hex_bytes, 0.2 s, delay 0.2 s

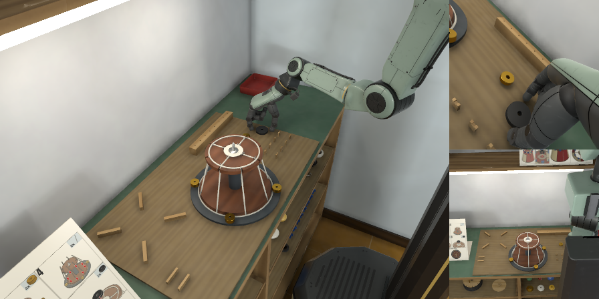R 105 752 1041, -1 100 -9, -98 0 18, 37, tips 20 18 149, 20 95 150, 8 52 89, -13 48 80. Base. Camera 779, -3 63 77, 100 5 0

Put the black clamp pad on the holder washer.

800800800800800800C358008188007FF7E7801800800800800800800800800800
